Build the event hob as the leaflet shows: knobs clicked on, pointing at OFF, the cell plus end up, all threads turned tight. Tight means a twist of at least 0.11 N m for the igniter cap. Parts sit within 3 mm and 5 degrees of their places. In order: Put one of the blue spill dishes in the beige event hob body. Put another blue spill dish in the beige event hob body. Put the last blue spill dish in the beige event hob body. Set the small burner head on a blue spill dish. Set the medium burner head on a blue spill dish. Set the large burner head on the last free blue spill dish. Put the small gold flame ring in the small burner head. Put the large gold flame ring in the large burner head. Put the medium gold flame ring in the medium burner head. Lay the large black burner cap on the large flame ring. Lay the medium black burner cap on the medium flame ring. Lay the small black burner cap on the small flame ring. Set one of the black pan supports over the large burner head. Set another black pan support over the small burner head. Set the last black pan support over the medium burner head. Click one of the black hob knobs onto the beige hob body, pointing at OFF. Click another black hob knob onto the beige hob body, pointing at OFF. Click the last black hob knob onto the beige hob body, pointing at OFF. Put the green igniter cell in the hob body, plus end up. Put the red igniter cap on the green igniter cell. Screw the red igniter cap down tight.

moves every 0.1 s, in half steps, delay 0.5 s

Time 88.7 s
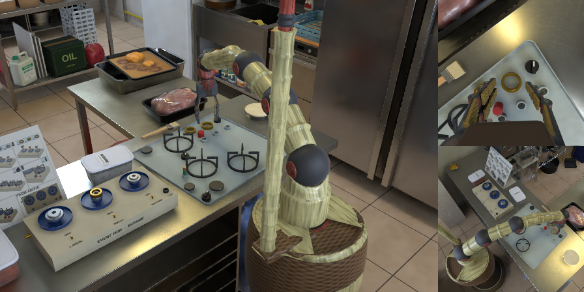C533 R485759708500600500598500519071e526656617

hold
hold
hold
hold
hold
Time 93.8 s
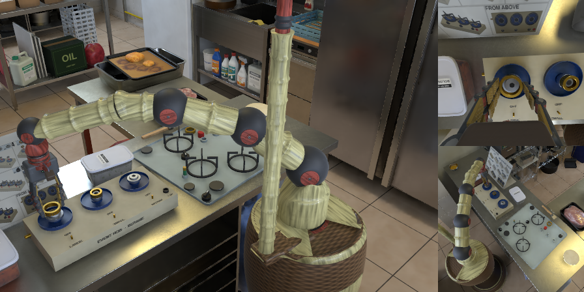C533 R363739528500600501576500565056e467647525

R509494502
hold
hold
hold
hold
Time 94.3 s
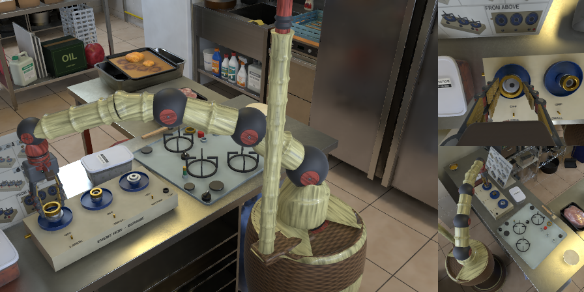C533 R363739528500600501576500565056e467647526

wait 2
R504496498
R508500497
R510502495
R508504497
R504504498
R503508500
R503508500
R503506500
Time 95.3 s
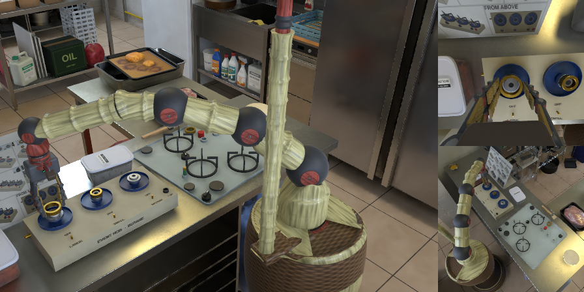C533 R364740528500600501576500565056e468646526

R504502498
hold
R506500500
hold
hold
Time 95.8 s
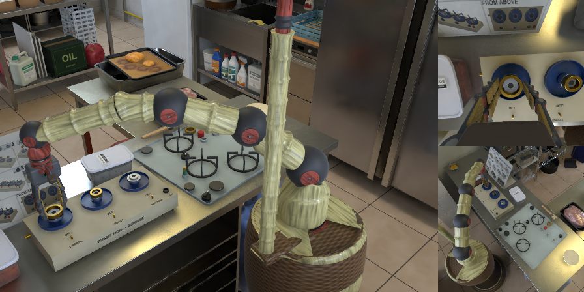C533 R364743528500600501576500565056e467647525

R504496498
hold
hold
hold
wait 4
R506496500500500500513
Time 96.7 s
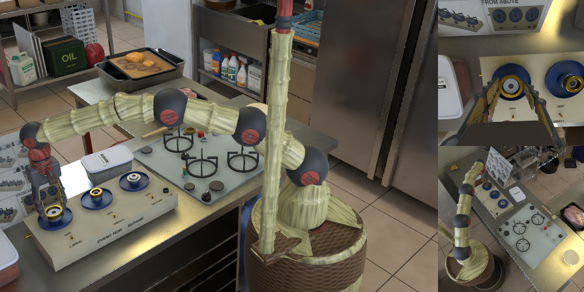C533 R364743527500600500576500565056e467647525

R506498500
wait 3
R503496500
hold
hold
R504482501
R506468502
R515460519499500501500
R529466539499500501494
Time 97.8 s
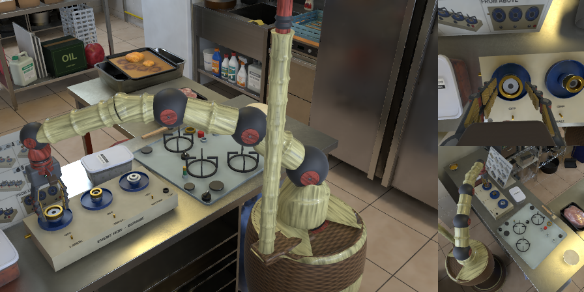C533 R364743528500600500576500565070e467648525

R548474572500498500500
R561478594500496500500
R569482609500496500500
R574484613501496499500
R575488614501494499500
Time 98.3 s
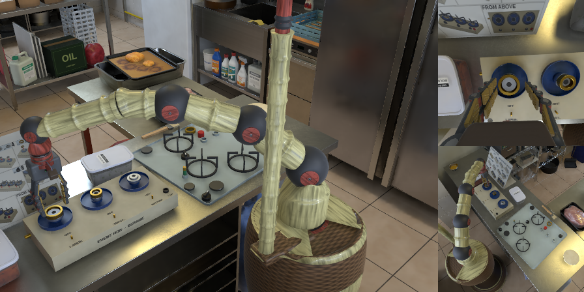C533 R366737531499600500576500565070e470642527

R575490614501494499500
R574490616501494499500
R574492616501492499500
R574492616501492499500
R574494616501492499500
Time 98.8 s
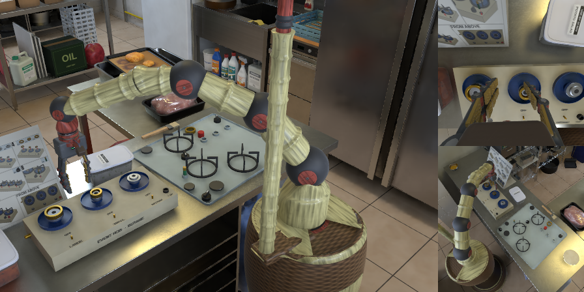C533 R382734558499600500573501568064e482630540

R574494616501492499500
R574494616501492499500
R575496614501492499500
R575496614501492499500
R574494616503492500500
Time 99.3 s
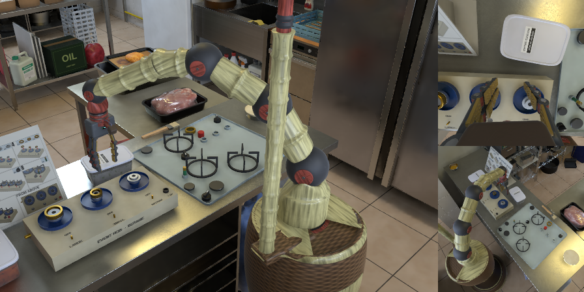C533 R400733588500600500569501573064e492623553

R574496616503492500500
R574496616501492499500
R574496616501492499500
R574496616501492501500
R575500614501492501500
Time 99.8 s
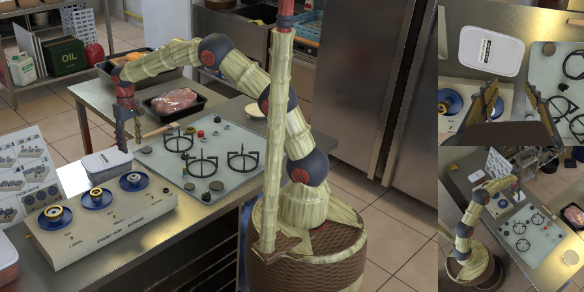C533 R417733617500600499563501578064e500622565

R574500616501494499500
R574504616501494499500
R572510615503494500500
R574516613503492500500
R574524613
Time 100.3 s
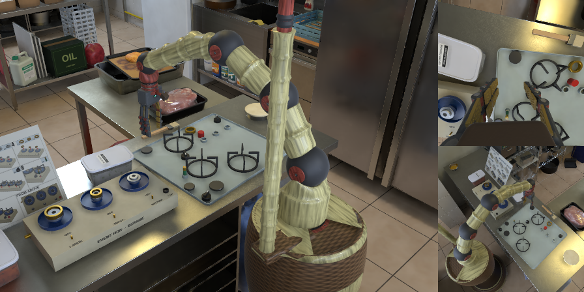C533 R435733647499600499557501582064e508625580

R571532610503494500500
R567550602
R559564590503496500500
R544574565501496499500
R527572539
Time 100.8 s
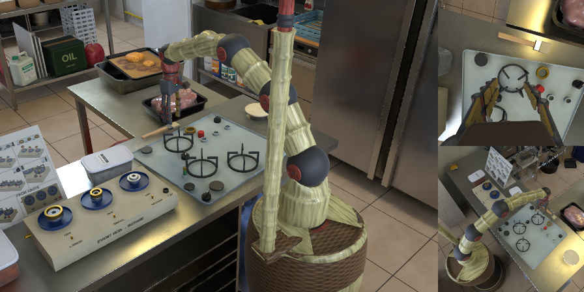C533 R453737676500600499552501585064e513635596

R511556515503498500500
R504536501
R501514496
R501502496501500501500
hold
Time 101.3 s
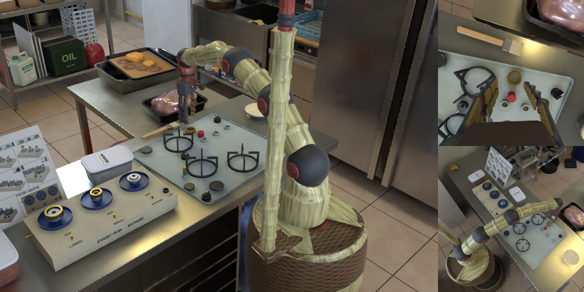C533 R465753697501600499549501587064e516652610

hold
hold
R501498499
R501502499
R504510498
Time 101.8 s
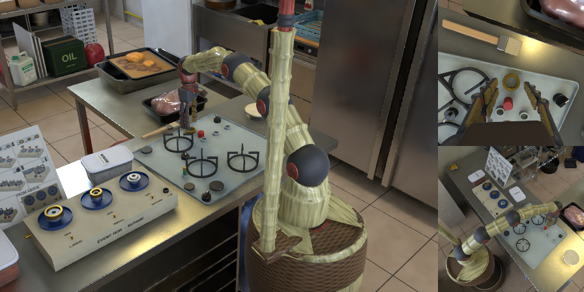C533 R465758697500600500549500587064e516654611

R504518498
R504526498
R503526497500500500477
R503520497
R501510499
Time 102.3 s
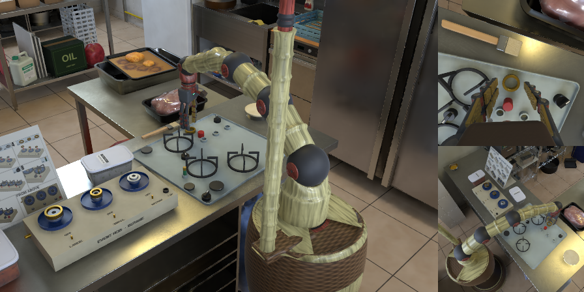C533 R465759698500600500549500587064e516655611

hold
hold
hold
hold
hold
